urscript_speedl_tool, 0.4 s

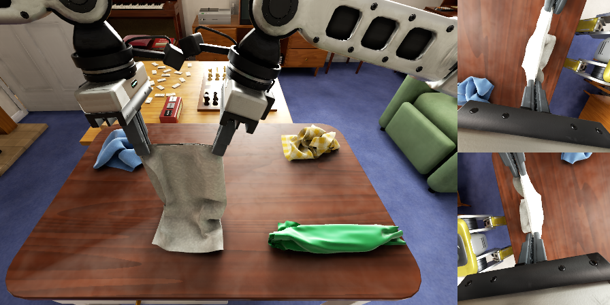R -16 246 254, -34 94 -11, -1 11 99, 2. L -146 245 253, 7 99 -12, 0 -12 -99, 2. Base. Head 0 46. Camera 1277, 0 72 70, 100 0 0

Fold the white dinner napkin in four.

speedl(in_tool([-0.028, 0.095, 0.077, -0.13, 0.00, -0.03]), a=5) # right
rq_move(244) # right
speedl(in_tool([-0.006, -0.094, 0.083, 0.13, 0.00, 0.00]), a=5) # left
rq_move(246) # left
set_base([0.000, 0.000, 0.000])
set_head([0.00, 0.00])
